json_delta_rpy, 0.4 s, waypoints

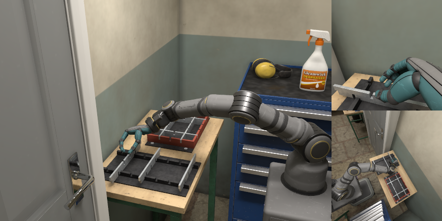R 667 110 67, 11 75 -66, 99 -10 5, 16, tips 13 25 105, 20 54 105, 5 54 105. Base. Camera 173 1078 731, 30 -85 -43, -95 -32 -2

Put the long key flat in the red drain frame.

{"arm": {"position": {"x": 0.9, "y": 3.9, "z": -25.2}, "rotation": {"roll": 0.3, "pitch": -0.2, "yaw": 0.9}, "thumb": {"thumb_x": 0.1, "thumb_y": -0.6, "thumb_z": -0.8}, "index": {"index_x": 0.0, "index_y": -0.1, "index_z": 0.0}, "middle": {"middle_x": 0.0, "middle_y": 0.3, "middle_z": 0.2}}, "base": {"forward": 0.0, "left": -0.1, "turn_left": 0.0}}
